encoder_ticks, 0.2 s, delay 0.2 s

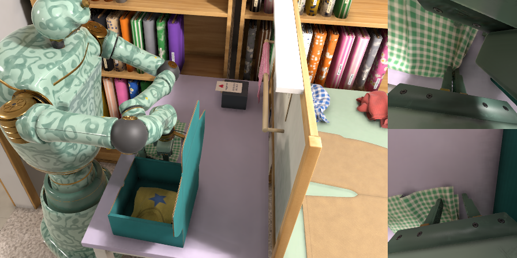R joints 109 11 -120 105 -110 66 72, 426 -9 18, 2 7 -100, 5 -100 -7, 46. L joints 75 12 -93 119 101 -121 154, 327 -4 15, 7 1 -100, 11 -99 0, 4. Torso joints 249. Base. Camera 663 -865 944, -12 74 -66, 99 16 0
3283,2168,678,3239,794,2799,2872,46,2903,2181,994,3406,3193,677,3801,4,249,0,0,2048

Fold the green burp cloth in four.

3275,2165,675,3233,789,2795,2874,46,2898,2182,993,3404,3187,678,3797,1,249,0,0,2048
